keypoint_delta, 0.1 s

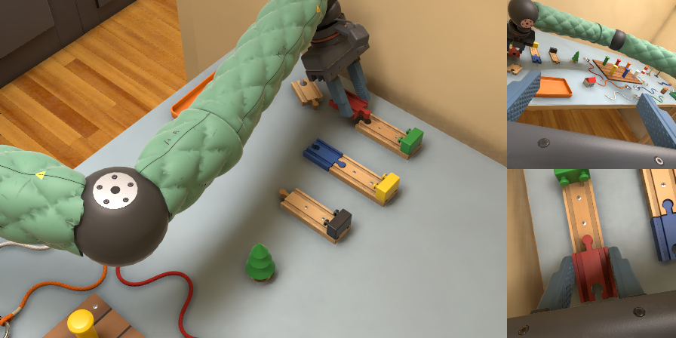R 149 857 848, 37 87 -34, -66 -1 -75, 39. L -262 635 1186, 33 7 -94, -92 -20 -34, 110. Camera 900, -2 77 63, 100 3 0

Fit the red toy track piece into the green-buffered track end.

R503507501475499473526500531 L500500500500500501500500501
